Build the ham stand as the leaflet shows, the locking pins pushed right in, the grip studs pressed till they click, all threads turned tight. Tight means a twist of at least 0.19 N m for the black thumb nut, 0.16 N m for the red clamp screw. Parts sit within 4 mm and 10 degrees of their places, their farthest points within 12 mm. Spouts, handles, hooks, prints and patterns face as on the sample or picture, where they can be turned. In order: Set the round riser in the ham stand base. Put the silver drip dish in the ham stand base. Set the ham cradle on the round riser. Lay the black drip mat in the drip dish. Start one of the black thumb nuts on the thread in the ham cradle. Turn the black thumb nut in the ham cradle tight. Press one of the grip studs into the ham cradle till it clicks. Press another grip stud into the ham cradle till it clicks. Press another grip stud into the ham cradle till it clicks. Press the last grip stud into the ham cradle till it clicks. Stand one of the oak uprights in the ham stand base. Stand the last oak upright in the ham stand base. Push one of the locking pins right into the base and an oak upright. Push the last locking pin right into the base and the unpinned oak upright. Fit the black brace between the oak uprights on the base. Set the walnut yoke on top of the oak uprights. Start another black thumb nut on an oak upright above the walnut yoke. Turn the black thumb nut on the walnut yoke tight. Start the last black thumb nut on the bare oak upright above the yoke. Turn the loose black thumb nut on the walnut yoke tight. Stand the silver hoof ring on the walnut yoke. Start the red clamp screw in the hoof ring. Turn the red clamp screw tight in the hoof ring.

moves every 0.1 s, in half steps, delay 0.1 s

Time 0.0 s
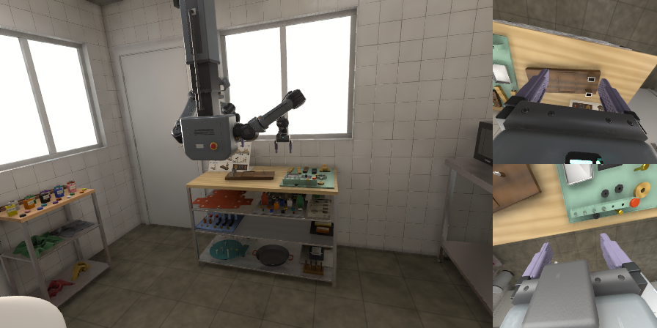C515 R561603703500600500595500468094e571508634 L474590722500600500405500532094e404493736

hold
R500498500 L500498500
R500492500e500492500 L500492500e500492500
R500482500e500480500 L500482500e500482500
R500472500e500472500 L500472500e500472500
R500466500e500466500 L500466500e500464500
R500458500e500460500 L500458500e500460500
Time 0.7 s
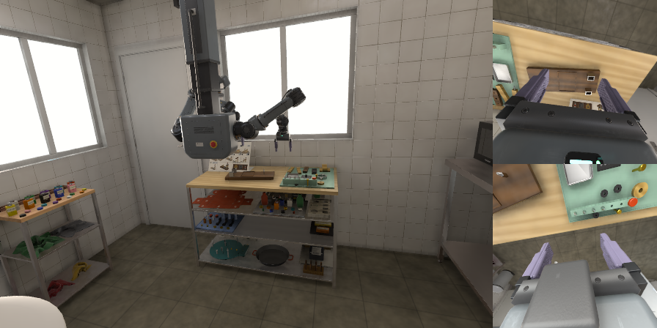C515 R561599703500600500595500468094e571504634 L474586722500600500405500532094e403489736

R500452500e499456498 L500452500e499456498
R500450500e499456498 L500450500e497456497
R500456500e498458499 L500456500e498458499
R500462500e499460502 L500462500e500460500
R500462500e500460500 L500462500e500460500
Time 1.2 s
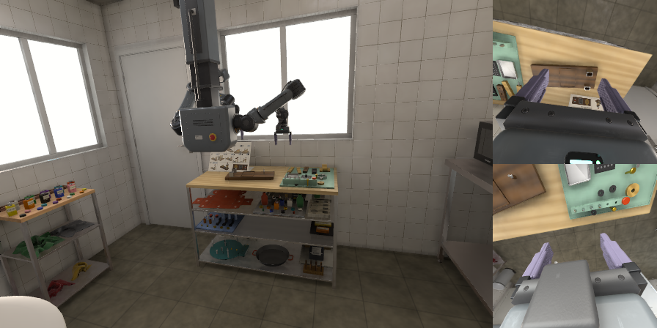C515 R561587703500600500595500468094e571492633 L474573722500600500405500532094e403478736

R500458500e500460500 L500458500e500460500
R500460500e500460500 L500460500e500460500
R500460500e500460500 L500460500e500460500
R500462500e500460500 L500462500e500460500
R500462500e500462500 L500462500e502462501
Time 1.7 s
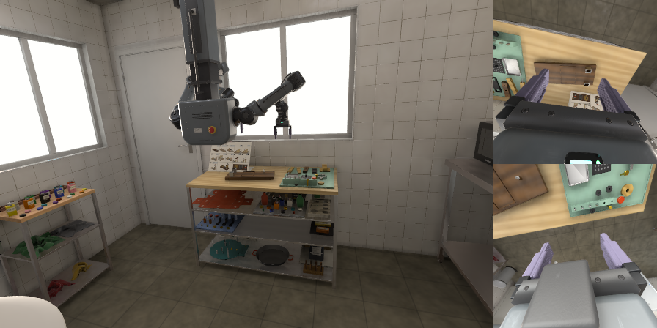C515 R561576703500600500595500468094e571481633 L474562722500600500405500532094e403467736

R500464500e502462501 L500464500e502462501
R500460500e500460500 L500460500e500460500
R500460500e500460500 L500460500e500460500
R500462500e500460500 L500462500e500460500
R500460500e500460500 L500460500e500460500
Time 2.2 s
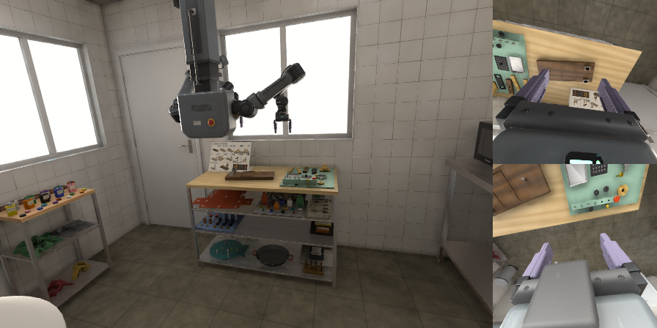C515 R561565703500600500595500468094e571470633 L474551722500600500405500532094e403456736

R500460500e500460500 L500460500e500460500
R500460500e500460500 L500460500e500460500
R500460500e500460500 L500460500e500460500
R500460500e500460500 L500460500e500460500
R500460500e500460500 L500460500e500460500
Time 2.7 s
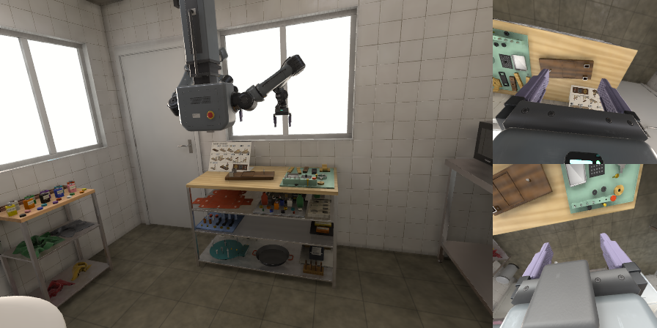C515 R561554703500600500595500468094e571459633 L474540722500600500405500532094e403445736

R500462500e500460500 L500462500e499462502
R500462500e500462500 L500462500e501462502
R500460500e500460500 L500460500e500460500
R500460500e500460500 L500460500e500460500
R500462500e502462501 L500462500e502460501
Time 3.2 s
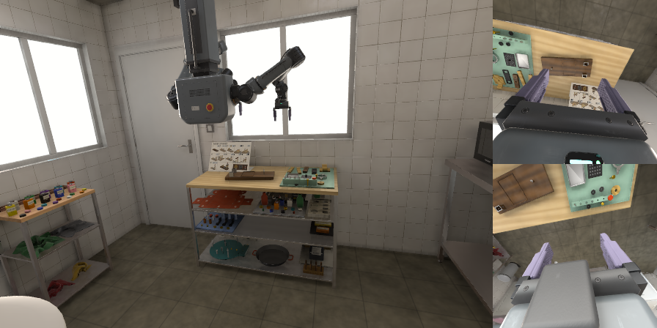C515 R561543703500600500595500468094e571448633 L474530722500600500405500532094e403434736

R500470500e503464503 L500468500e503462503
R500478500e503470503 L500478500e503470503
R500486500e502482501 L500488500e501484502
hold
R500498500 L500498500
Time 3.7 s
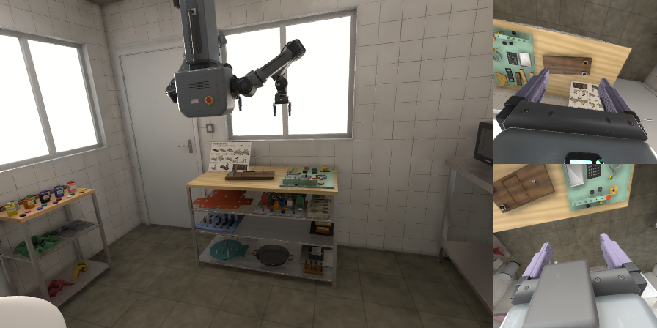C515 R561536703500600500595500468094e571440634 L474522722500600500405500532094e404425736

hold
hold
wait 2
R504500499
R509502496502502501500
R516504494504504501500
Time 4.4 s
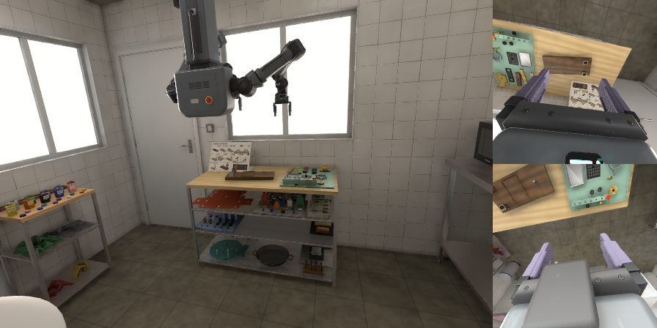C515 R561536703500600500595500468094e571440634 L474522722500600500405500532094e404425736

R523508492504504501500e504508478
R528510489504504501500e502508476
R531514486506504502500e504518470
R533518484506506502500
R534522482506506502500
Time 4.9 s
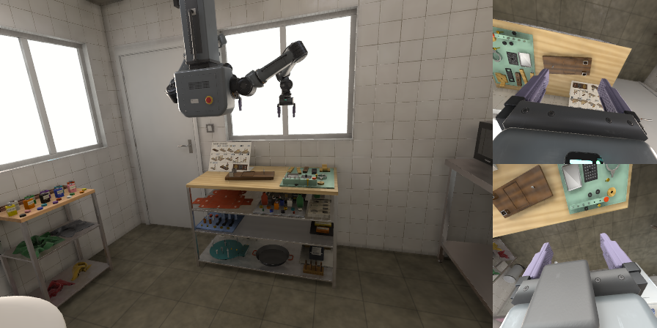C515 R568539700498600505593503464094e573444627 L474522722500600500405500532094e404425736

R534528480508504502500
R532536480507504504500
R528544481505504503500e511544468
R524550482505502503500e512552470
R517556484505500505500e512554470
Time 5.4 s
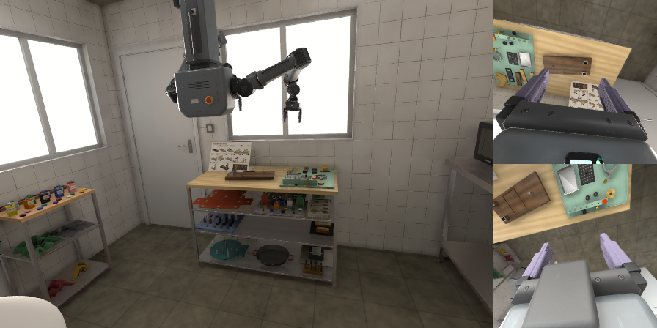C515 R577549695495599511592509461094e575454618 L474522722500600500405500532094e404425736

R512560487505498505500e512558480
R505566491505494505500e512564487
R495570497503490503500e512564493
R487570501503488503500e510560501
R482570504501486504500e511558507
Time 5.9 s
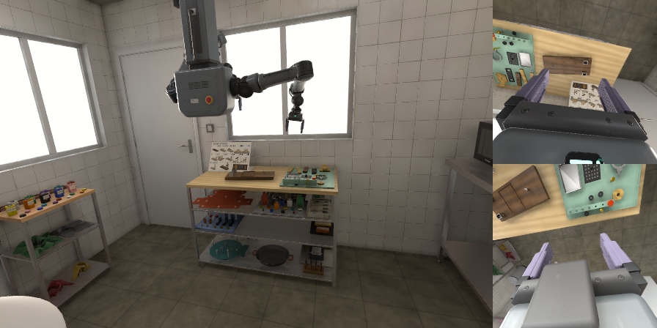C515 R578566692490598515593515467094e579471613 L474522722500600500405500532094e404425736

R479570507499484502500e512554518
R474568512500482500500e512550526
R474564514500480500500e508544531
R475560514499478498500e510544534
R477554515497476495500e509540536
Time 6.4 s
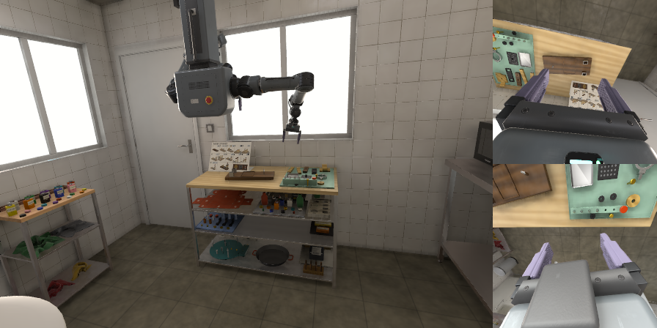C515 R572585695486598513597516483094e582485618 L474522722500600500405500532094e404425736

R477548515495474495500e508534539
R483540516496476493500e507522541
R490534514496476491500e507512543 L500500500
R495530511496476491500e506506541
R498526508496478491500e503506534
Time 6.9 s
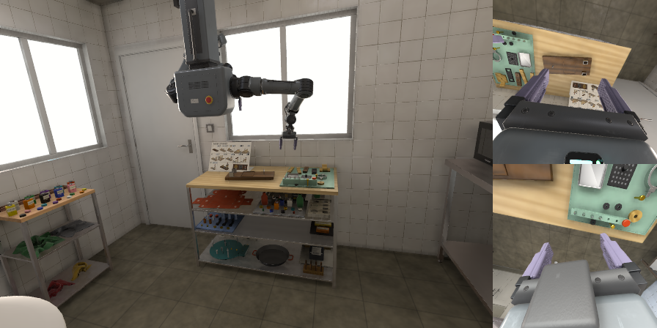C515 R568597699490599506599509506094e583493629 L474522722500600500405500532094e404425736

R500522506496480491500e502504530
R502518507496482491500e502500532
R506512508496486493500e501500525
R507508504498488493500e501498521
R506506502498490493500e501494519
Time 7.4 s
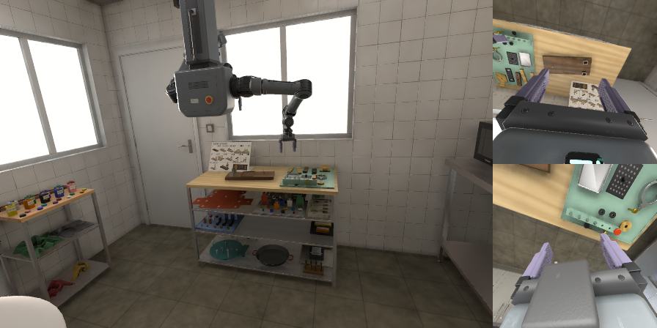C515 R568602701497600502597502523094e584494638 L474522722500600500405500532094e404425736

R503504503499494496500
R501502502
hold
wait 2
B501497500
B504492500
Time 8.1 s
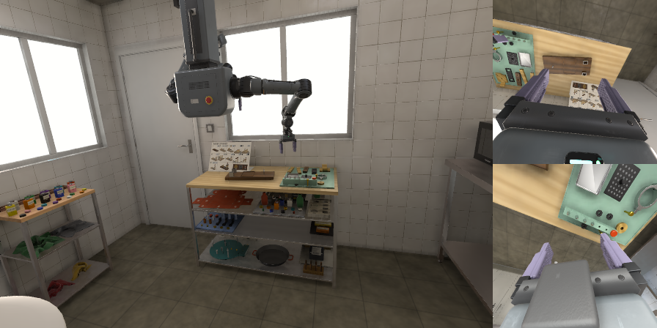C515 R569603701500600501596500526094e584493641 L474522722500600500405500532094e404425736

B507487500
B510481500
B513476499
B516470499
R502500501500498500500 B518466500
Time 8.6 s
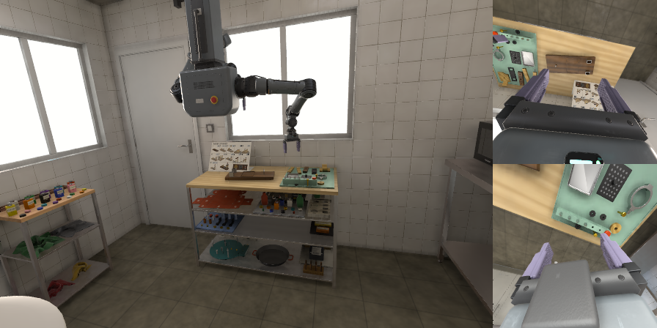C515 R578603703500600501597500526094e593493642 L483522723500600500405500532094e413425738

B520461500
B523457499
B525453499
B526449499
B528446499
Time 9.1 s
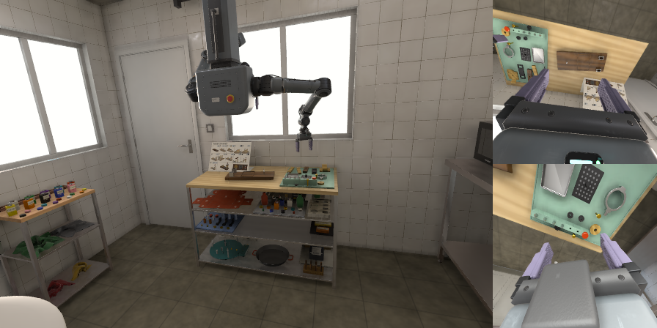C515 R603603707500600501596500527094e618493646 L508522727500600500405500532094e438425742

B530443499
B531441499
B532439499
B533438499
B533437499
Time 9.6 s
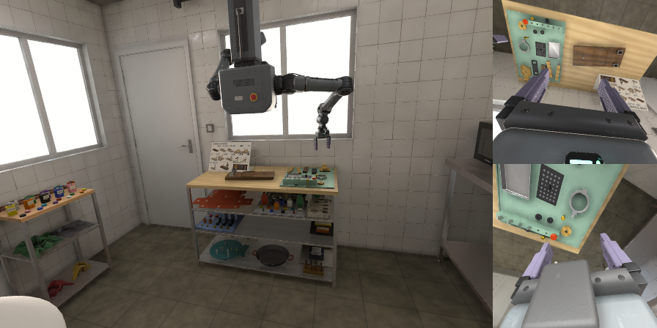C515 R638603711500600501596500526094e653493650 L544522732500600500406500533094e473425747

B533436499
B534436499
B534436499
B533437499
B532438499
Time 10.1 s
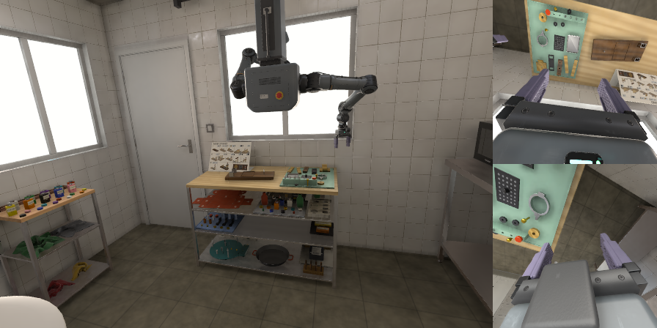C515 R678603717500600501597500526094e692493656 L583522738500600500406500533094e513425754

B531440499
B530443500
B529446500
B527449499
B525452499
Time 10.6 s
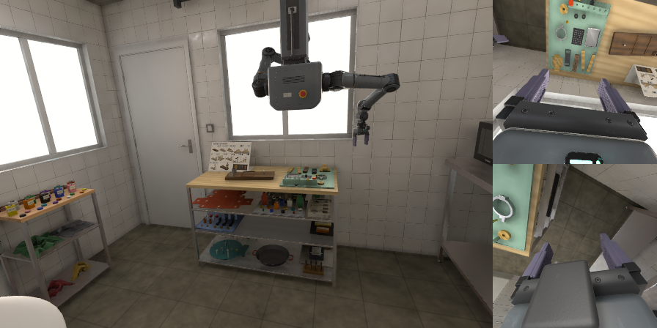C515 R714603722500600501597500526094e728493661 L619522744500600500406500533094e549425759

B523456499
B521460499
B518465500
B516469500
B514474500
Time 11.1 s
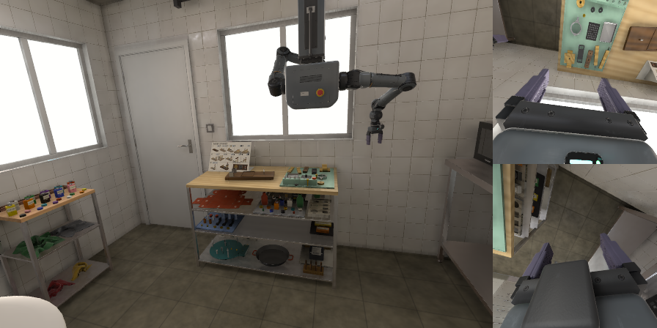C515 R741602725500600501597500526094e754493664 L646522747500600500406500534094e575425763

B511480499
B508486499
B505491500
hold
hold
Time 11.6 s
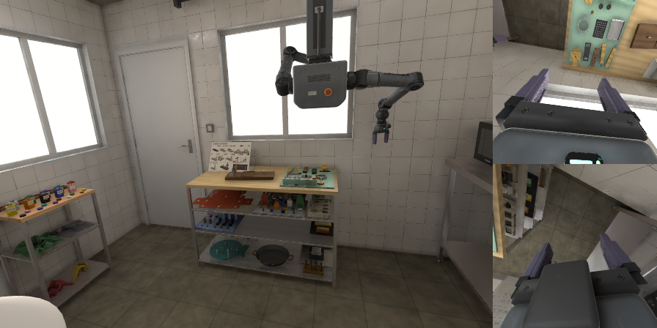C515 R752603727500600501597500525094e766493666 L658522749500600500406500534094e587425765

hold
hold
hold
R503488488500502500500 L496508493500490500500
R509478473500506500500 L490524483500478500468
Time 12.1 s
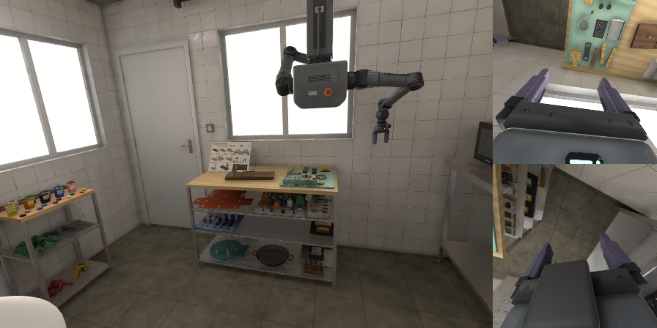C515 R752602727500600501597500525094e766493666 L657522749500600500406500533094e587425765

R519476445500512500500 L484556469500462500500
R528480419500518500500 L478586459500448500500
R536482396500522500500 L474606451500438500500
R539480388499524502500 L472612449500434500500
R538478384498526501500 L473614447500432500500
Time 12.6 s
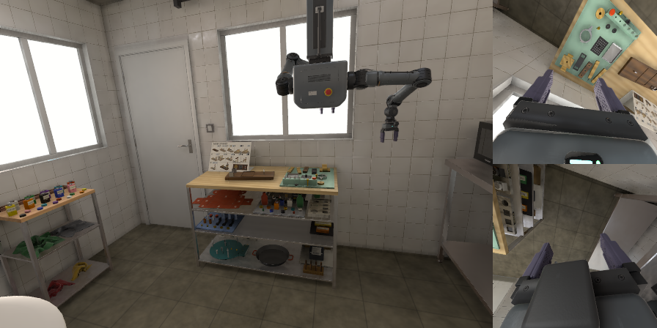C515 R759596707500600501599500510094e764489646 L652543739500600500401500488073e593436771

R539478386498526499500 L472614449500432500500e563576513
R539478386500524500500e447482397 L470614448500432500500
R540480384500524500500e442484408 L470614448501432498500
R540480384500526500500e440480417 L471614447501432498500
R539480386500524500500e440482430 L472614449500432500500
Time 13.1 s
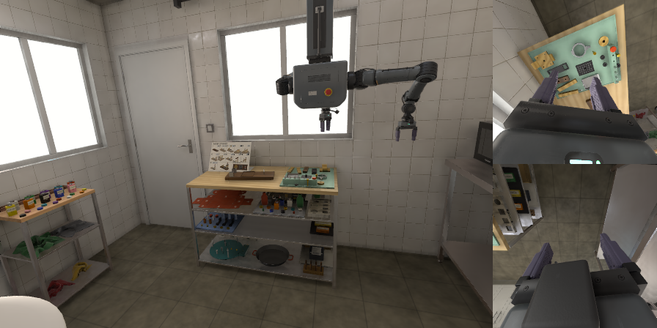C515 R770590675500600501599500486094e750483618 L644575724500600500428500431062e610458775

R535480395498522499500 L474612450500434500500e547618488
R531482407498520499500 L474608451500434500500e517652498
R525486430500516500500 L474608451500436500500e487682501
R517492451500512500500 L470610450500436500500e463692490
R509496473 L470610450502434501500e457672474
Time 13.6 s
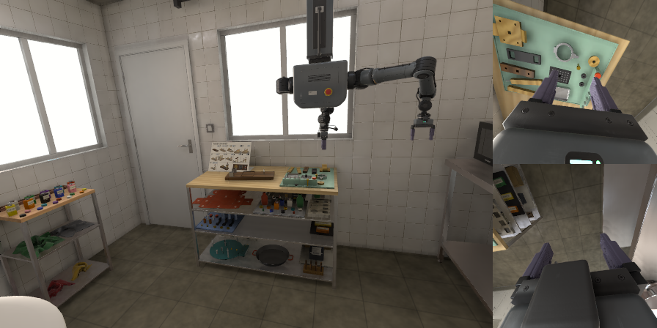C515 R778586651500600500595500468094e737478603 L637605711500600499482499402062e618497774

L471612447500434500500e451650460
L471614447501434498500e438640452
L469614448501434498500e430628446
R500500500 L472610449500436500500e421614441
L475602454500442500500e426590443
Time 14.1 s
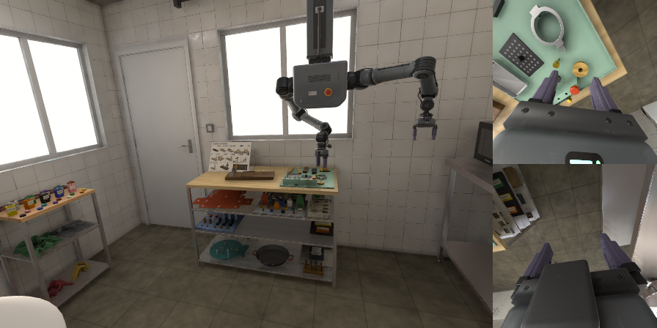C515 R779585648500600500594500467094e736478602 L629636697500600500544500410062e603538763

L482582468500460500500e444560456
L492556483501478498500e458536472
L499530496e475518487
hold
L502500501498500499500
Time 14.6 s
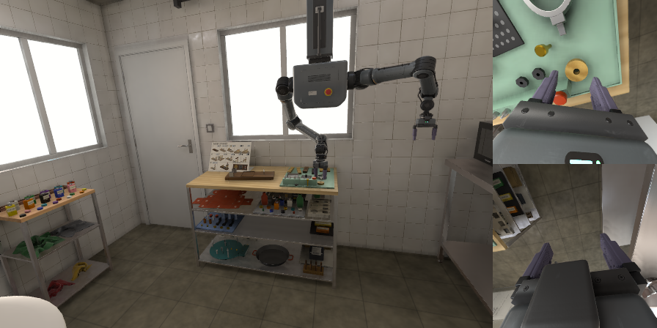C515 R779585648500600500594500467094e736478602 L625653691500600501566501425062e589554752

hold
hold
L504510501
L508524500501498498500
L506536500e494512484
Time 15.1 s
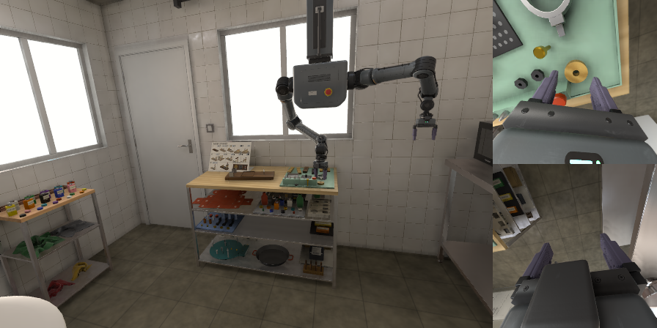C515 R779585648500600500594500467094e736478602 L626655691500600500566500425062e589554752

L502540499500500500500e485518479
L498536499e490514483
L500526500
hold
hold
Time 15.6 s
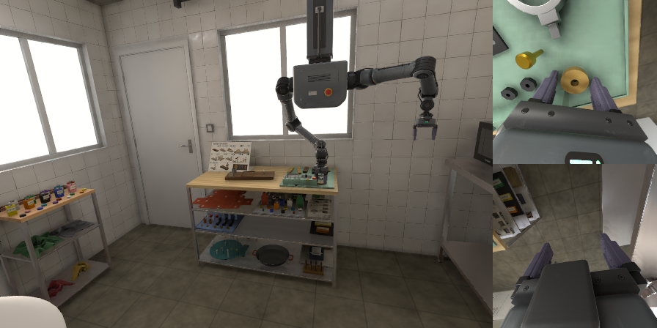C515 R779585648500600500594500467094e736478602 L627663691500600500566500425062e588557748

L500500500
L500502500500500500460
L500500500500500500460
L500500500500500500460
L500500500
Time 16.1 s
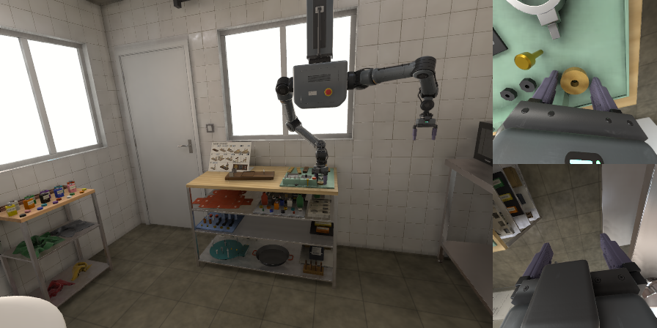C515 R779585648500600500594500467094e736478602 L627664691500600500566500425060e588557748

L500500500500500500460
L500500500500500500490
L500500500500500500490
L500500500500500500490
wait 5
L500480500
L500456500
L499432502
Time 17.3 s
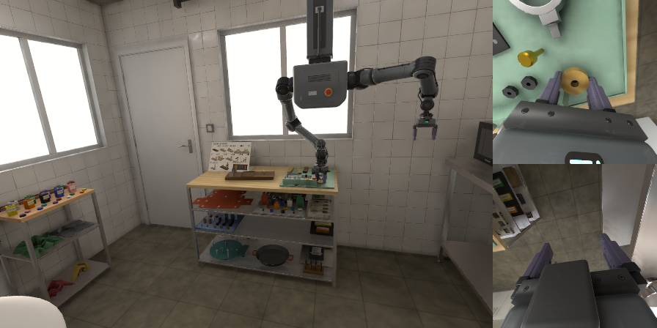C515 R779585648500600500594500467094e736478602 L627660691500600500566500425049e587557748

L496416501
L487416509
L472426519
L452442533502498501500
L435458542502496501500
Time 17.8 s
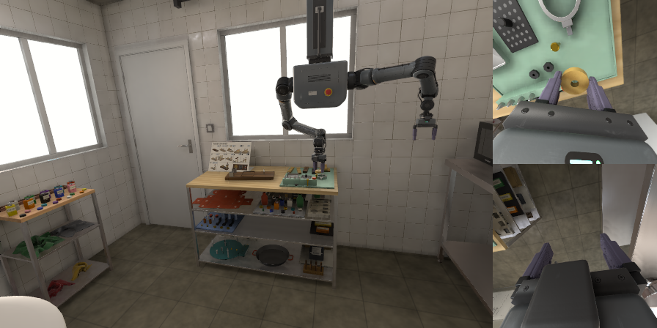C515 R779585648500600500594500467094e736478602 L622640694501600500567499425049e581555754

L419476553499496502500
L412490559499496502500
L409498562
L409502560500496500500
L411502561e377434533
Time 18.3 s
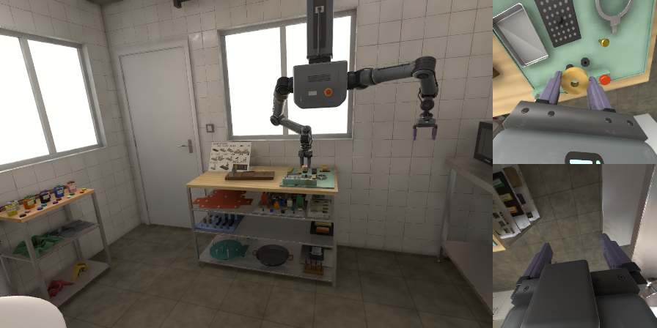C515 R779585648500600500594500467094e736478602 L600635709500600501569500428049e559545768

L410502558498496499500e353436506
L409502560e346436481
L409504560501498498500e353436460
L411504561501496498500e369436448
L409504560e389438443
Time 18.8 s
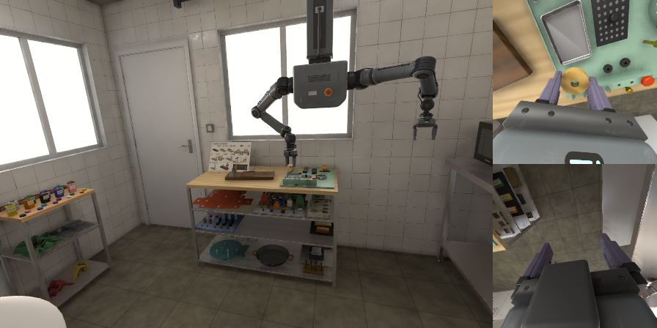C515 R779585648500600500594500467094e736478602 L575636725500600500572500430049e522528768

L409502562500498500500e411438447
L407502562502496501500e433440457
L409502560
L411504561500496500500
L411504561
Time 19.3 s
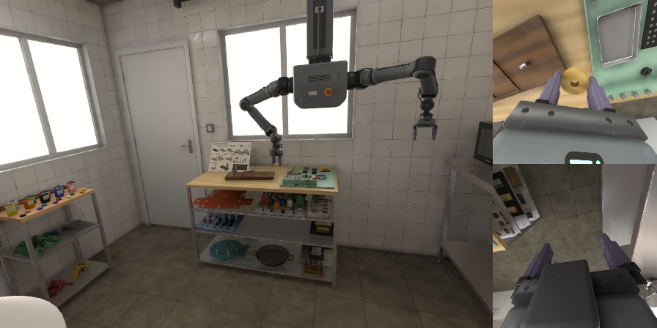C515 R779585648500600500594500467094e736478602 L550637742500600501574500433049e499511755

L413504561500496500500
L419506555
L430508545500498500500
L455514529
L477520515
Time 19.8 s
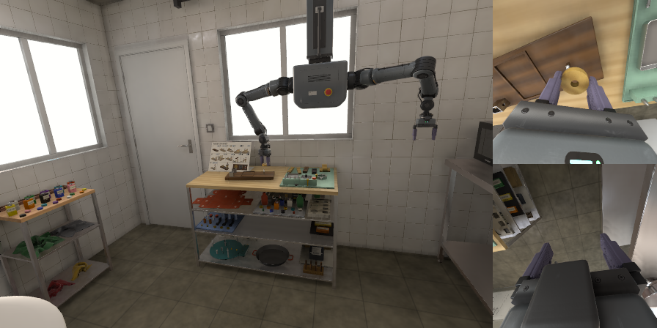C515 R779585648500600500594500467094e736478602 L528638757500600500576500435049e492502749

L493516504
hold
hold
L502500501500498500500
hold
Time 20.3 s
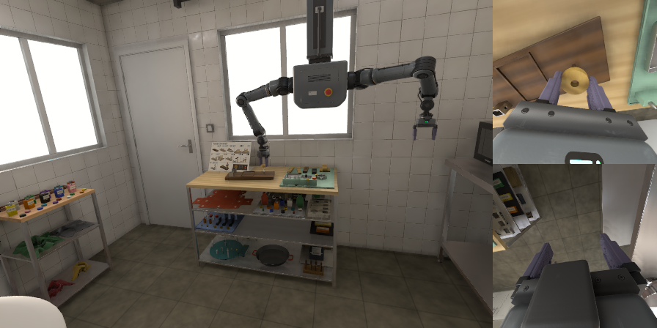C515 R779585648500600500594500467094e736478602 L527641758500600500576500435049e493503749

hold
L499510502
L499522504
L501526504499500502500
L501522504
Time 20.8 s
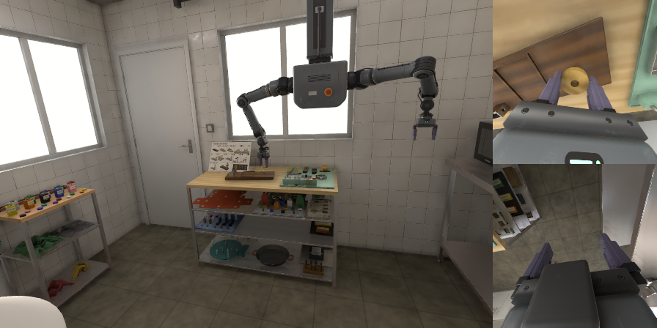C515 R779585648500600500594500467094e736478602 L527644758500600500576500435049e494505750

L499512502
hold
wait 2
L499502502
L499506502
L502510501
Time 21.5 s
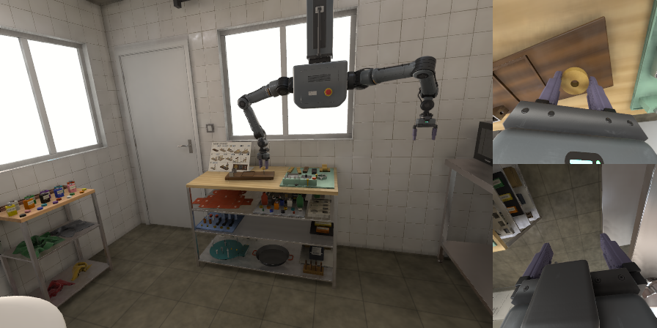C515 R779585648500600500594500467094e736478602 L527647759500600500576500435049e496508752

L502512501
L500512500
L500510500
L500510500
L500512500e508506508
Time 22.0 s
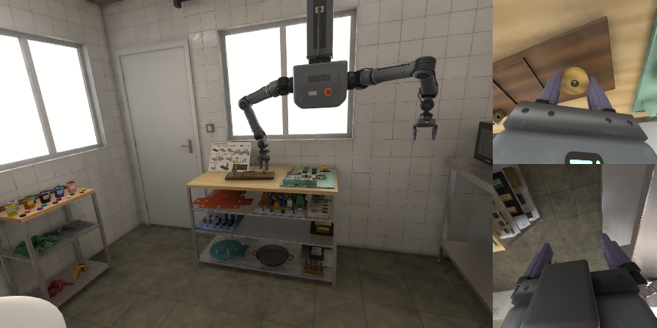C515 R779585648500600500594500467094e736478602 L527649759500600500576500435049e497510753

L500512500e508506508
L500510500e507508506
L498510499
L500512500
L500512500
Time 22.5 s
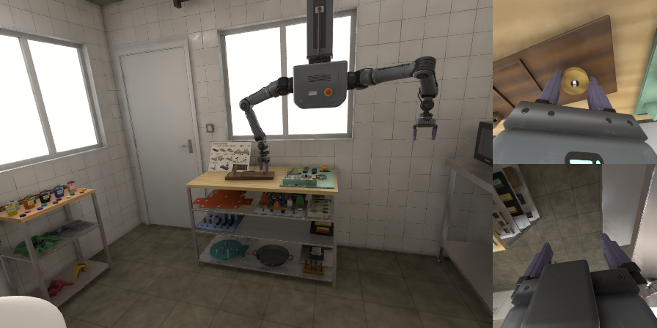C515 R779585648500600500594500467094e736478602 L527653759500600500576500435049e499512755

L500512500
L500510500
L500510500
L500512500
L500512500
